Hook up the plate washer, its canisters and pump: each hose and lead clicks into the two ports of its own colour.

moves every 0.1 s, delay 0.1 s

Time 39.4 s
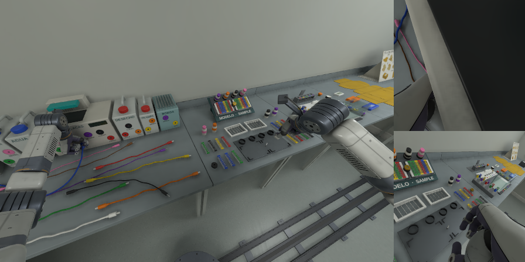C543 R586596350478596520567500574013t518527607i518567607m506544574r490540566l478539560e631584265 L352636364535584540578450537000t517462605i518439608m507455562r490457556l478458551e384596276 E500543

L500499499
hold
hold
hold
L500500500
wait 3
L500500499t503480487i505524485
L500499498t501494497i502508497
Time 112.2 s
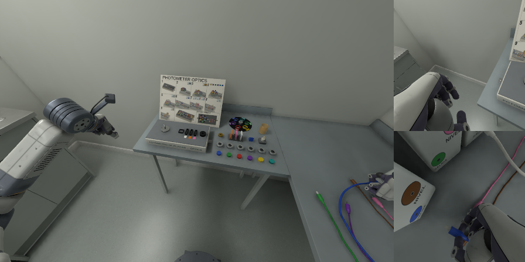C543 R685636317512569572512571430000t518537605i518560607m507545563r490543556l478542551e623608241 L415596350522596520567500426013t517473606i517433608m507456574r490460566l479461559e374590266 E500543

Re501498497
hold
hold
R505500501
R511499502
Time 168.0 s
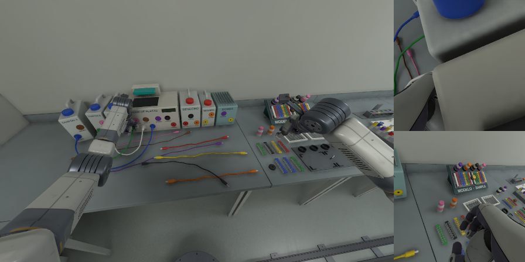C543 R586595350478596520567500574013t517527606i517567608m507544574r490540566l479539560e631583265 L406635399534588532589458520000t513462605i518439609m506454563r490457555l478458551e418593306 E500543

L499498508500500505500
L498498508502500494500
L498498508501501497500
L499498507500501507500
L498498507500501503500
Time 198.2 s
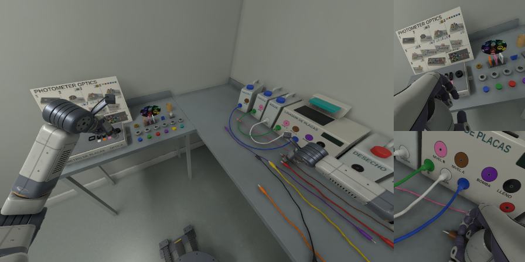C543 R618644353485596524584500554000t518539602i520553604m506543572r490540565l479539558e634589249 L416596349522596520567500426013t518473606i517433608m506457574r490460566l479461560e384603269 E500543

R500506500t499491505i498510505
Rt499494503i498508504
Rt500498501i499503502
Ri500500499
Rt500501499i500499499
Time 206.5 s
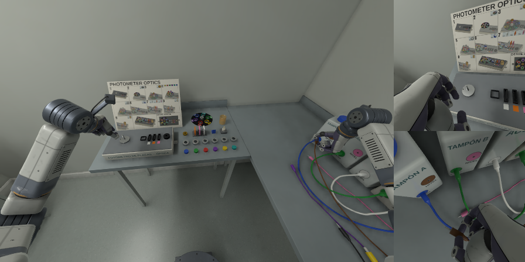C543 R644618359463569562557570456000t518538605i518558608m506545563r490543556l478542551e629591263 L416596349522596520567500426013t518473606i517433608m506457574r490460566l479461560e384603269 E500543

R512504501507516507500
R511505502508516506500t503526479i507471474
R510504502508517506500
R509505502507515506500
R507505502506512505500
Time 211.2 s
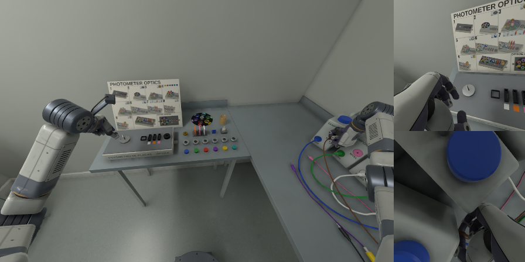C543 R671621370486568572523573436000t515540604i518561607m506545563r490543556l478542551e622578285 L416596349522596520567500426013t518473606i517433608m506457574r490460566l479461560e385603269 E500543

R505498501513499506500
R506499500517499508500
R506498501515500506500
R505498501
R505498501503500501500
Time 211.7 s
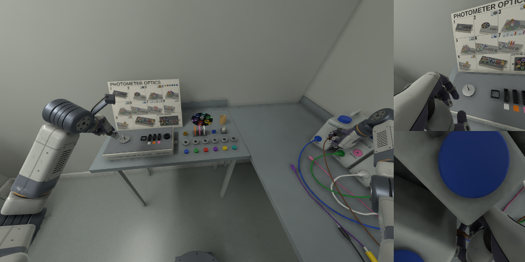C543 R671620371481552583516586451000t515540604i518561607m506545563r490543556l478542551e624583280 L416596349522596520567500426013t518473606i517433608m506457574r490460566l479461560e384603269 E500543

hold
hold
hold
R499500499
R497499498
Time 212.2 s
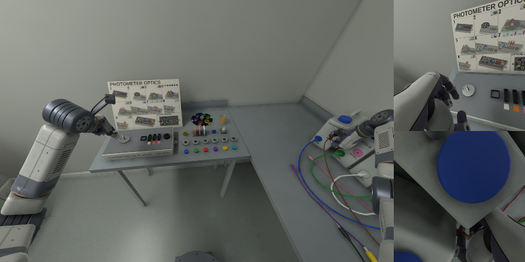C543 R671620370480551584516586451000t515540604i518561607m506545563r490543556l478542551e624584279 L416596349522596520567500426013t518473606i517433608m506457574r490460566l479461560e384603269 E500543

R497499498
hold
hold
Rt504518488i505474482
R498499499t501507496i501490495
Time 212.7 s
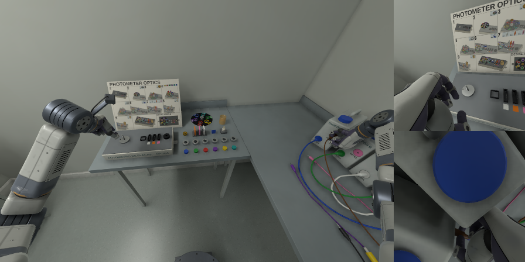C543 R670620370480551584516586452000t516540605i519560607m506545563r490543556l478542551e624585277 L416596349522596520567500426013t518473606i517433608m506457574r490460566l479461560e384603269 E500543

Rt500499500i500501500
Rt500498500i500504500
Rt499496500i500505500
Rt500489502i499508500m500499505r500498504l501498503
Ri499507500m500498507r500499504l500499503
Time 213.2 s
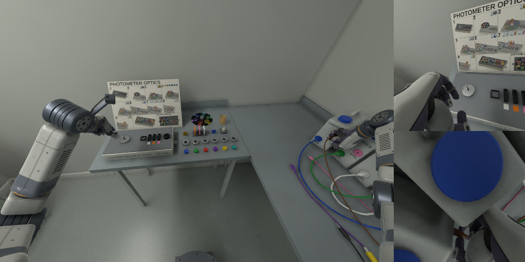C543 R670620370480551584516586452004t516536605i518564607m506545563r490543556l478542551e624585277 L416596349522596520567500426013t518473606i517433608m506457574r490460566l479461560e384603269 E500543

R500500500t501493501i499503500m500499508r500498507l500499504
Ri500498500m500499507l500499502
Rr500500504l501498504
R500500500t501500500r500500502
Rm500500501r500500502l501499504
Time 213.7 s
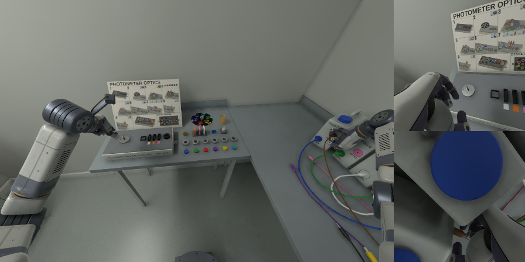C543 R670620370480551584516586452013t517527607i518567607m506543573r490541564l479539557e624585277 L416596349522596520567500426013t518473606i517433608m506457574r490460566l479461560e384603269 E500543

R500500499r500500502l500500502
R498497495
R496492490r500500501
R491486484500499499500
R486482482500497498500
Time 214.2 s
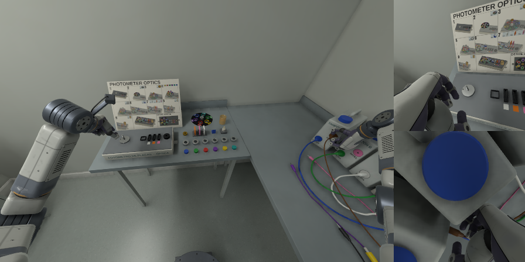C543 R669618367481551584516586452013t517527607i518567607m506543574r490541566l479539559e625587275 L416596349522596520567500426013t518473606i517433608m506457574r490460566l479461560e384603269 E500543

R480479484500494496500
R476479490501491494500
R475481498501488492500
R476484504500485490500
R477486507500484488500
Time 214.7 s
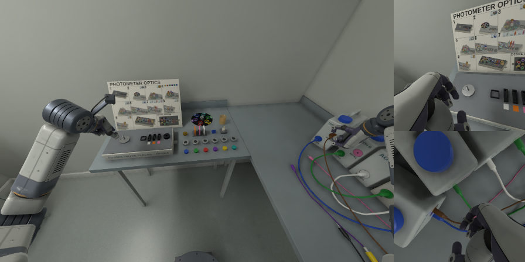C543 R658608362474552581531584456013t517527607i518567607m506543574r490540566l479539559e628591265 L416596349522596520567500426013t518473606i517433608m506457574r490460566l479461560e384603269 E500543

R477488507500483488500
R476489506501483488500
R476489506501483488500
R475490505500483488500
R475490504500483488500
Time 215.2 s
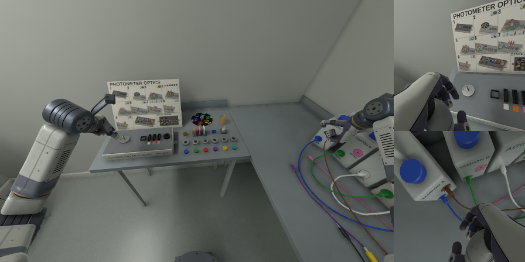C543 R646603365464559572560574469013t517527607i518567607m506543574r490540566l479539559e629590264 L416596349522596520567500426013t518473606i517433608m506457574r490460566l479461560e384603269 E500543

R474491503500483488500
R473492502500483488500
R473492501499483488500e503495499
R473493501499483488500e503494499
R473494500500483489500
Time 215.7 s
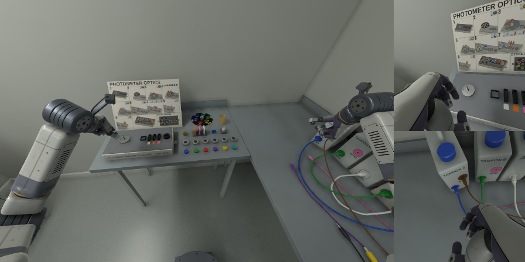C543 R632598365458568560580559490013t517527607i518567607m506543574r490540566l479539559e630588264 L416596349522596520567500426013t518473606i517433608m506457574r490460566l479461560e384603269 E500543

R472495499500483489500
R473495497499483488500
R472495496499483488500
R473496496500483488500
R472497495500483488500
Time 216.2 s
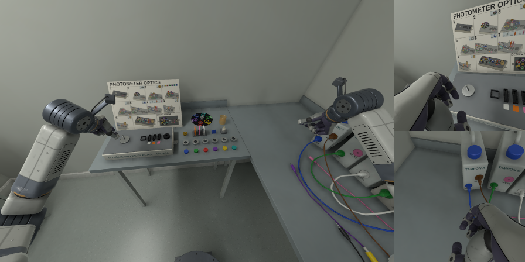C543 R618597364457577547590541515013t517527607i518567607m506543574r490540566l479539559e630587264 L416596349522596520567500426013t518473606i517433608m506457574r490460566l479461560e384603269 E500543

R472497493499483488500
R472497492499483489500
R473498492499483489500
R473499491499483488500
R473500490499483488500
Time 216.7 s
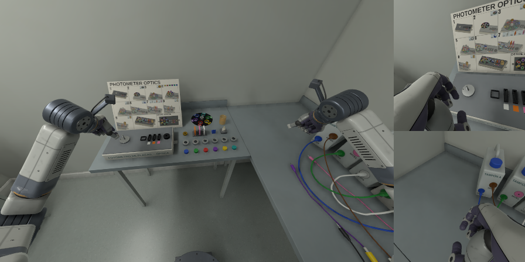C543 R605596360462586534588522541013t517527607i518567607m506543574r490540566l479539559e631586264 L416596349522596520567500426013t518473606i517433608m506457574r490460566l479461560e384603269 E500543

R473500489499483488500
R473500488499483489500
R474501487499483489500
R477501488499485490500
R481501489500487491500
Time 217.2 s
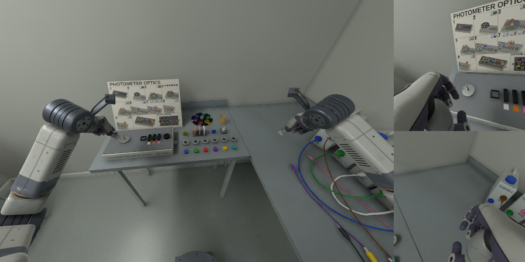C543 R592596353473594523576506565013t517527607i518567607m506543574r490540566l479539559e631585265 L416596349522596520567500426013t518473606i517433608m506457574r490460566l479461560e384603269 E500543

R486500492500490493500
R491501494500493496500
R495500497
hold
hold
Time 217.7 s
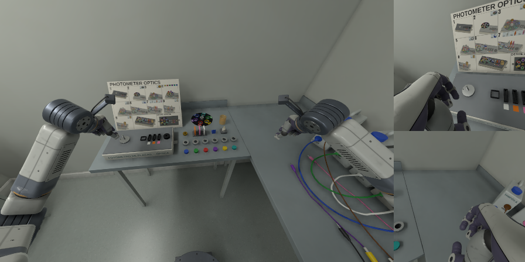C543 R586596350478596520567500574013t517527607i518567607m506543574r490540566l479539559e631584264 L416596349522596520567500426013t518473606i517433608m506457574r490460566l479461560e384603269 E500543

hold
B500500499
B499500495
B499500489
B498500482
B497499476
B496499470
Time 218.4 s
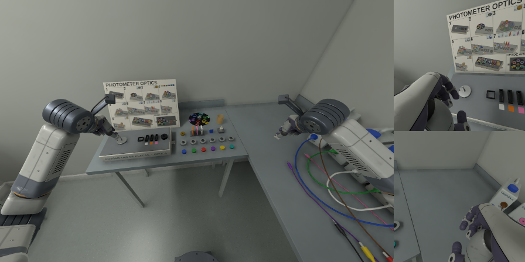C543 R586596350478596520567500574013t517527607i518567607m506543574r490540566l479539559e631584265 L416596349522596520567500426013t518473606i517433608m506457574r490460566l479461560e384603269 E500543

B496500464
B495499458
B494498454
B493499449
B492498443
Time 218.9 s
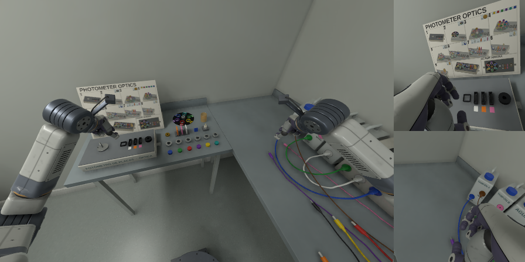C543 R587596350478596520567500574013t517527607i518567607m506543574r490540566l479539559e631584264 L416596349522596519567500426013t518473606i517433608m506457574r490460566l479461560e384603269 E500543

B492497438
B491497435
B490496431
B489494426
B489494424
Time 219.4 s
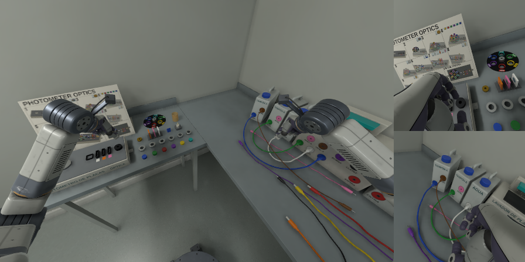C543 R586596350478596520567500574013t517527607i518567607m506543574r490540566l479539559e631584264 L416596349522596519567500426013t518473606i517433608m506457574r490460566l479461560e384603269 E500543

B489493421
B489492419
B488491415
B488490415
B489488413
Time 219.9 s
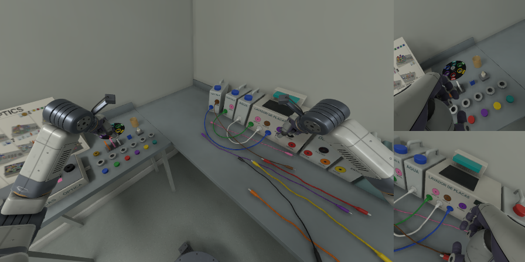C543 R586596350478596520567500574013t517527607i518567607m506543574r490540566l479539559e631584264 L416596349522596519567500426013t518473606i517433608m506457574r490460566l479461560e384603269 E500543

B490487411
B490488413
B491487413
B493486412
B493486413
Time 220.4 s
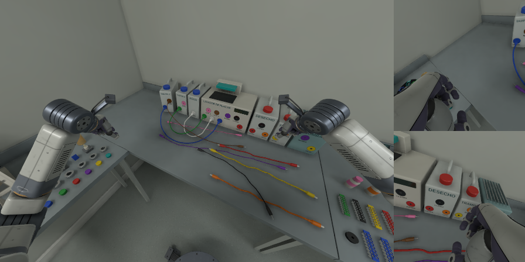C543 R586596350478596520567500574013t517527607i518567607m506543574r490540566l479539559e631584264 L416596349522596519567500426013t518473606i517433608m506457574r490460566l479461560e384603269 E500543

B494486414
B496486416
B497487418
B497487420
B498488424
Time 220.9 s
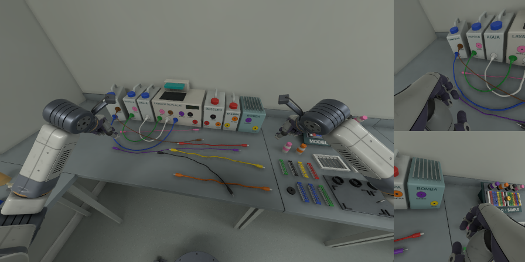C543 R586596350478596520567500574013t517527607i518567607m506543574r490540566l479539559e631584264 L416596349522596519567500426013t518473606i517433608m506457574r490460566l479461560e384603269 E500543

B499489428
B500490432
B500490435
B501491440
B501493445
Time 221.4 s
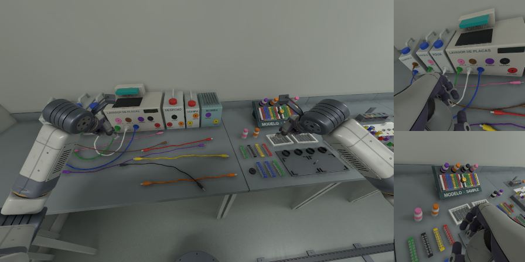C543 R586596350478596520567500574013t517527607i518567607m506543574r490540566l479539559e631584264 L416596349522596519567500426013t518473606i517433608m506457574r490460566l479461560e384603269 E500543

B501494449
B501494454
B501495460
B501496466
B501497472
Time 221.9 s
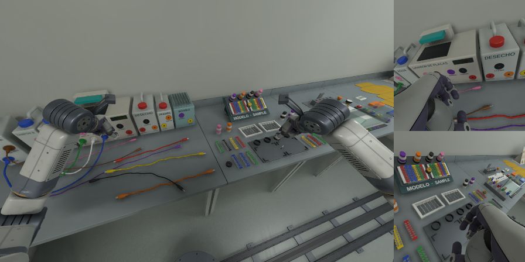C543 R586596350478596520567500574013t517527607i518567607m506543574r490540566l479539559e631584264 L416596349522596519567500426013t518473606i517433608m506457574r490460566l479461560e384603269 E500543

B501498478
B501498484
B500499490
hold
hold
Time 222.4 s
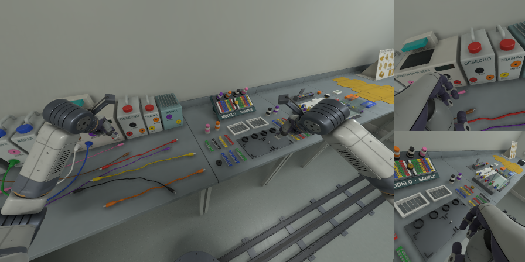C543 R586596350478596520567500574013t517527607i518567607m506543574r490540566l479539559e631584264 L416596349522596520567500426013t518473606i517433608m506457574r490460566l479461560e384603269 E500543

hold
hold
hold
hold
L497505501
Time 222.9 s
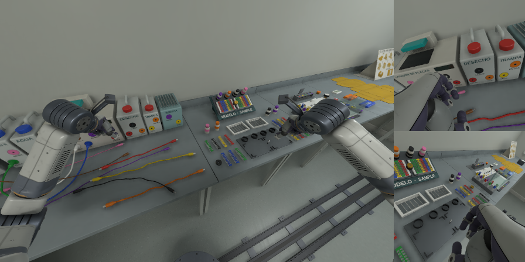C543 R586596350478596520567500574013t517527607i518567607m506543574r490540566l479539559e631584264 L416596349522596520567500426013t518473606i517433608m506457574r490460566l479461560e384603269 E500543

L494511502500501500500
L489520503
L485527504500502500500
L481537505500502500500
L478543506500502500500
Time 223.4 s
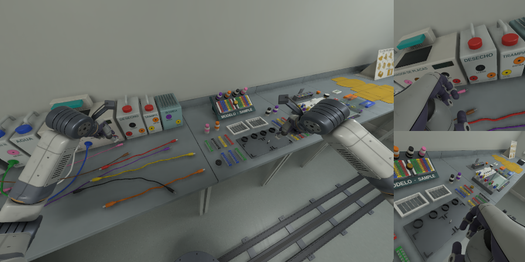C543 R586596350478596520567500574013t517527607i518567607m506543574r490540566l479539559e631584264 L412603350522596519566500425013t518473606i517433608m506457574r490460566l479461560e383605263 E500543

L479548506
L481548506501501500500
L486543504
L489536503
L493526502
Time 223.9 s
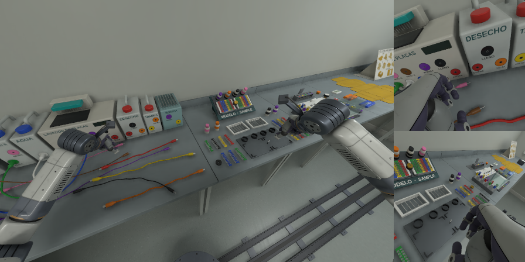C543 R586596350478596520567500574013t517527607i518567607m506543574r490540566l479539559e631584264 L402625353523596519564500423013t518473606i517433608m506457574r490460566l479461560e383610251 E500543

L496517501
L499509500
L500503500
hold
hold
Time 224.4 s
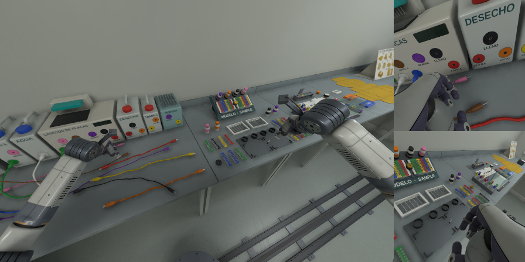C543 R586596350478596520567500574013t517527607i518567607m506543574r490540566l479539559e631584265 L400634354523595519564500423013t518473606i517433608m506457574r490460566l479461560e384612248 E500543

hold
L502504502t500495500i501505500
L505509504t500492498i501508497m500500499r500500499l500500499
L509516507499501500500t500496500i501504500m500500501r499500500l501500500
L510521509t501492497i502509496m500500499r500500499l500500499
L508522507t500501501i500499501m500500501r500500501l500500501
L506519504t500497498i500506497m500500499r500500499l500500499
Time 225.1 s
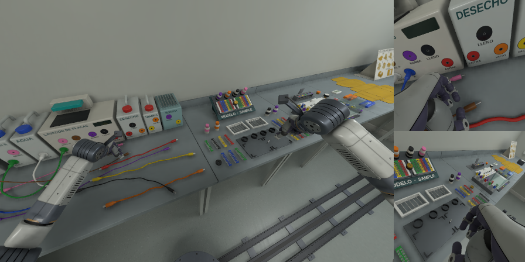C543 R586596350478596520567500574013t517527607i518567607m506543574r490540566l479539559e631584265 L403639356523596518563500422003t518466605i519440607m507457574r490460566l479461559e387615250 E500543

L503514502t499504502i498495502m500500501r500500501l500500501
L501509501i499496502
Lt500503502
hold
hold
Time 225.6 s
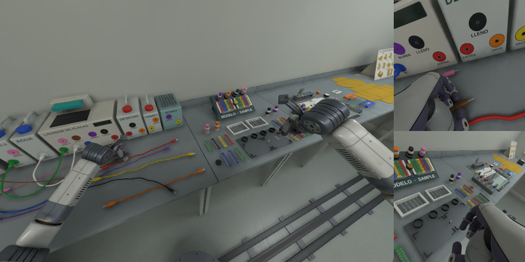C543 R586596350478596520567500574013t517527607i518567607m506543574r490540566l479539559e631584265 L405646357523596518563500422005t517468606i518438608m507457574r490460566l478461560e389617250 E500543

hold
hold
Lt500495500i501505500
hold
Li501505500
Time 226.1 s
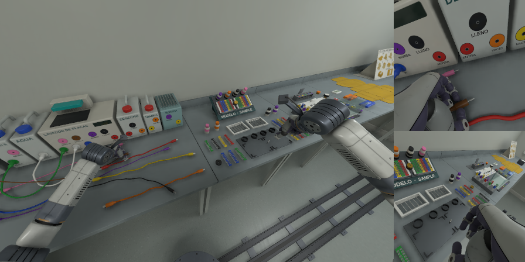C543 R586596350478596520567500574013t517527607i518567607m506543574r490540566l479539559e631584265 L405645357523596518563500422005t518467606i518438608m507457574r490460566l478461560e389617250 E500543

Lt501496497i501505497r500500499l501500499
Lt502484490i503517489m500500497r500500497l501500497
Lt504473480i506525479
Lt504471477i506527476m500500497r500500497
L500501500i506528476m500500497r500500497l501500497
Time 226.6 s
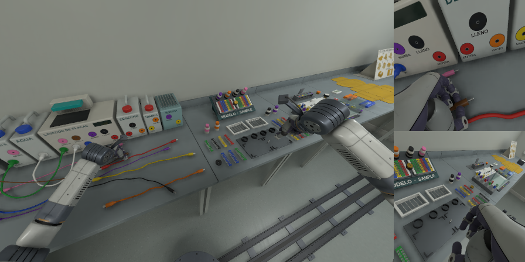C543 R586596350478596520567500574013t517527607i518567607m506543574r490540566l479539559e631584264 L405646357523596518563500422000t518464606i519442607m507457572r490460564l479461558e389617250 E500543

L500502500i507528477m500500497e497498500
Lt504472477m500500497r500500497
L500502500i507529476m500500497r500500497l500500498
hold
L500498500t504472477m500500497r500499497l500500498
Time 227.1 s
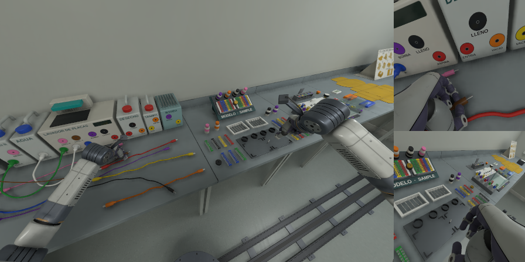C543 R586596350478596520567500574013t517527607i518567607m506543574r490540566l479539559e631584265 L405646357523596518563500422000t518462605i518441608m507457568r490460560l479461555e388616250 E500543

L499491499
L497481499m500500497l500499498
L493471497
L487464494m500499498r499499499
L480461491
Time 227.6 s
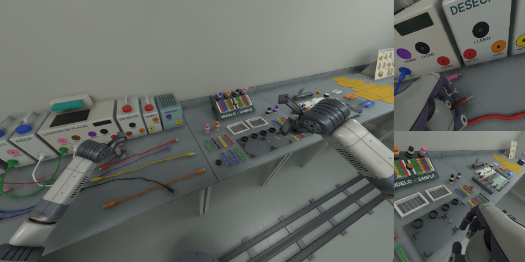C543 R586596350478596520567500574013t517527607i518567607m506543574r490540566l479539559e631584265 L403639357523596518563500423000t518461605i518441608m507457564r490459557l479460552e387614250 E500543

L474465488499498500500m500499499r500499499l500499499
L470473486498496499500
L471482486497493498500
L473488488496489497500r499498499l500499500
L477493490496485496500
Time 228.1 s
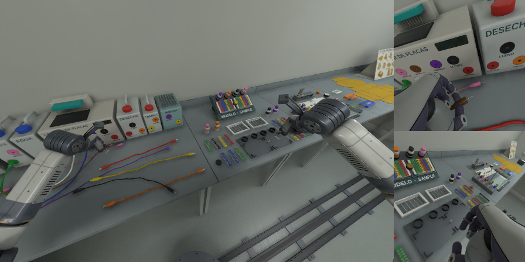C543 R586596350478596520567500574013t517527607i518567607m506543574r490540566l479539559e631584265 L391624351523596517567497426000t518461605i518441608m507455562r490458556l478459551e379606247 E500543

L481495492495483496500
L483496493495482495500
L483496493495482495500
L483497492495482494500
L484496492496482494500
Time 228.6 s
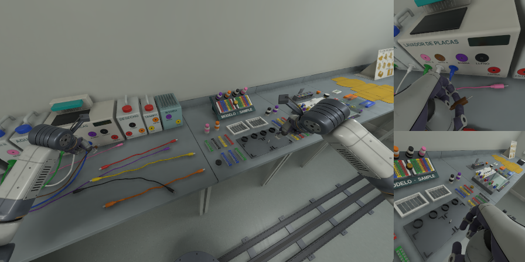C543 R586596350478596520567500574013t517527607i518567607m506543574r490540566l479539559e631584265 L381621346526595517585486449000t518461605i518441608m507455562r489457555l478458551e378605249 E500543

L484497492496482493500e500497506
L484497493497482493500
L483497493497482493500
L483498493497482493500
L483498493498482493500
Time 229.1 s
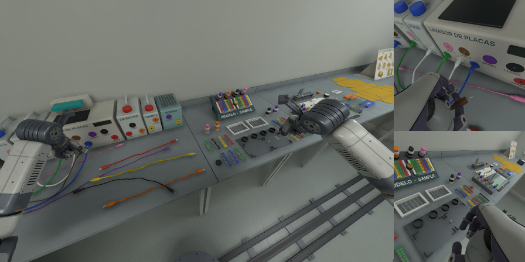C543 R586596350478596520567500574013t517527607i518567607m506543574r490540566l479539559e631584265 L373619342532593521594473478000t518461605i518441608m507455562r489457555l478458551e379605252 E500543

L483498494498481493500e499497504
L483499495499481493500e494492502
L482499497499482493500e491488500
L484502499500483493500e492489500
L485503503500483493500e493489502
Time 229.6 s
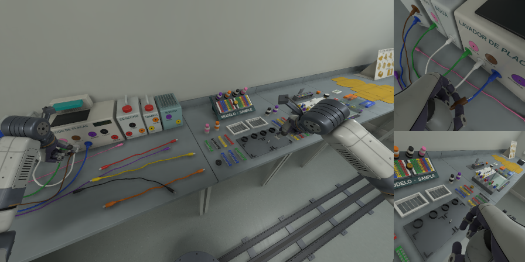C543 R586596350478596520567500574013t517527607i518567607m506543574r490540566l479539559e631584265 L364618340535589529591461509000t518461605i518441608m507455562r489457555l478458551e377602254 E500543

L488506507501484494500e494490504
L490507509501486495500e497492506
L493508509501489496500e501497507
L495506508501493497500
L498504506
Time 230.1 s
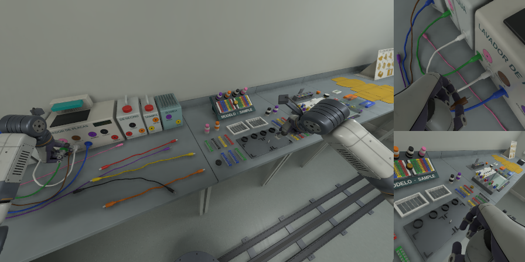C543 R586596350478596520567500574013t517527607i518567607m506543574r490540566l479539559e631584264 L359621343535585539582452531000t518461605i518441608m507455562r489457555l478458551e375598256 E500543

L499502503500499500500
hold
hold
hold
hold
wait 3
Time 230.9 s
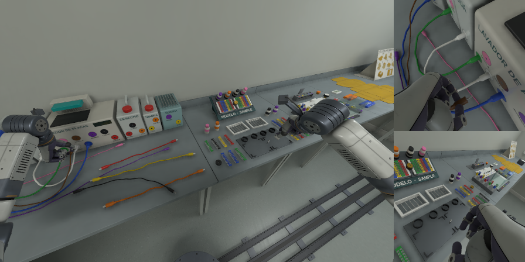C543 R586596350478596520567500574013t517527607i518567607m506543574r490540566l479539559e631584264 L358622345535584541580451534000t518461605i518441608m507455562r489457555l478458551e376599257 E500543

hold
L498499505
L496499510500501499500
L493499519499503499500
L490499525499504499500
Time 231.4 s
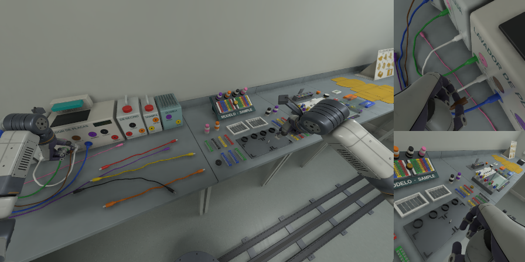C543 R586596350478596520567500574013t517527607i518567607m506543574r490540566l479539559e631584265 L357622348536584540580450533000t518461605i518441608m507455562r489457555l478458551e376598259 E500543

L489499526499503499500
L491499523
L493499518
L495499513499499500500
L497500508
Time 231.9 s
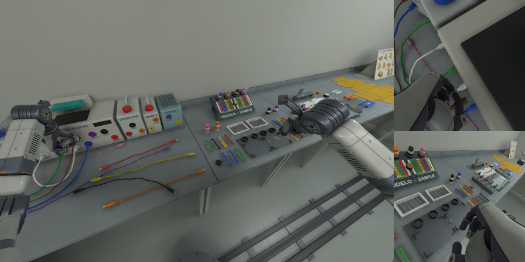C543 R586596350478596520567500574013t517527607i518567607m506543574r490540566l479539559e631584264 L352622359539584537581449531000t518461605i518441608m507455562r489457555l478458551e379593272 E500543

L499500505
L499500503
L499500502
hold
hold
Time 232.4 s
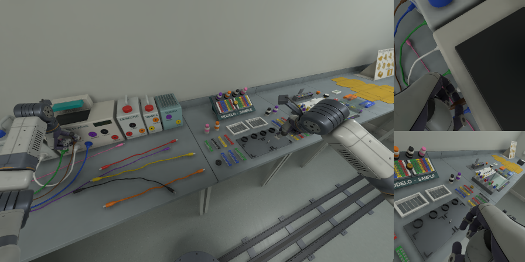C543 R586596350478596520567500574013t517527607i518567607m506543574r490540566l479539559e631584265 L352622360539585537580450532000t517461605i518440608m507455562r489457555l478458551e380592275 E500543

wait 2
L499500503499499503500
L499501505496499510500
L499501507493498515500
L500500507492497517500
L500500506494496512500
